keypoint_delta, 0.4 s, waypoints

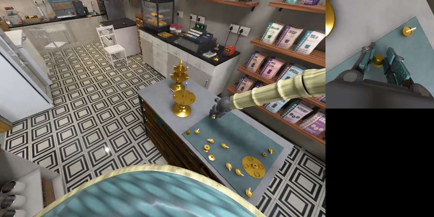R 385 716 585, 8 91 41, 98 0 -20, 31. Base. Camera 1643, 0 74 67, 100 0 0

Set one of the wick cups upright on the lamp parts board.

R518495523499520437486520423 B500500500
